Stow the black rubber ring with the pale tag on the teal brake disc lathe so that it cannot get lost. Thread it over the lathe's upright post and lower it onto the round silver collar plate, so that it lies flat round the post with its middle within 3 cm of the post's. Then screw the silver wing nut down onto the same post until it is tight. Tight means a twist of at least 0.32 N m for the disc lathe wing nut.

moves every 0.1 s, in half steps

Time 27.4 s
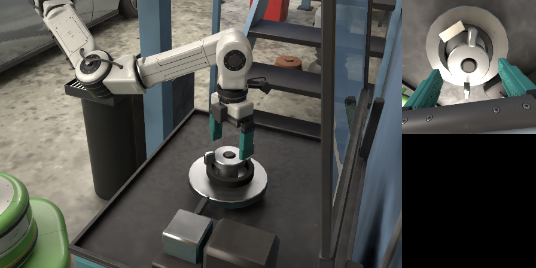C533 R521640460504600495561494421094e441607486

R486434507469478476500e423480455
R485438511462470470500e414504463
R483438512457466465500e414522473
R484440515457466465500e420530483
R486448515462470470500e431522487
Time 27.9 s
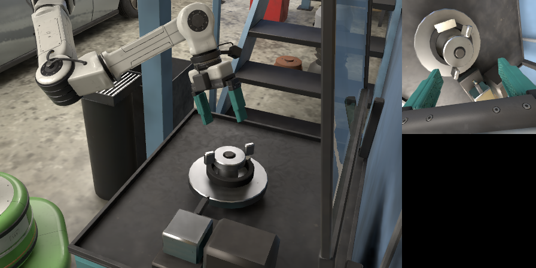C533 R517623463535588467571452448094e420609478

R489462512473478477500
R492474506481486485500
R497486503490492491500
R500494502
hold
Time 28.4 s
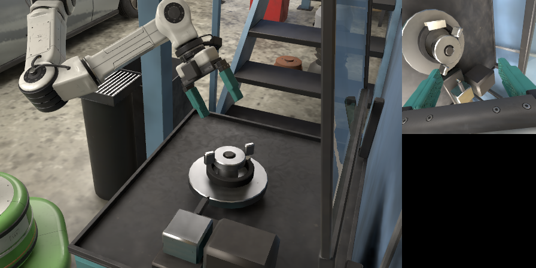C533 R515617464550577459569437465094e411612477

R500498500500500500500
hold
hold
hold
hold
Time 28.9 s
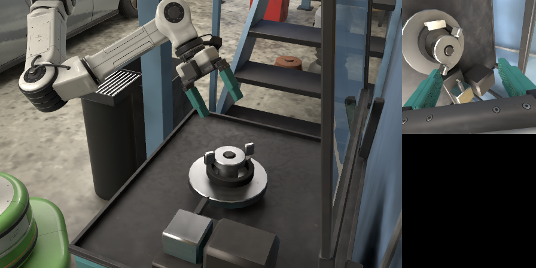C533 R515617464550576459569437465094e412612477

hold
hold
hold
hold
hold
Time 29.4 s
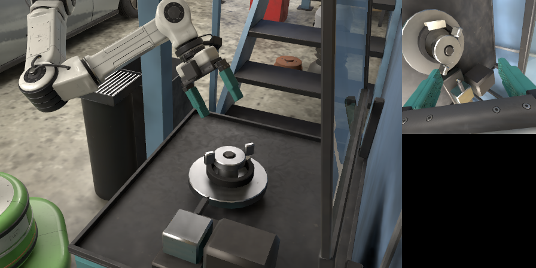C533 R515617464550576459569437465094e412612477

done
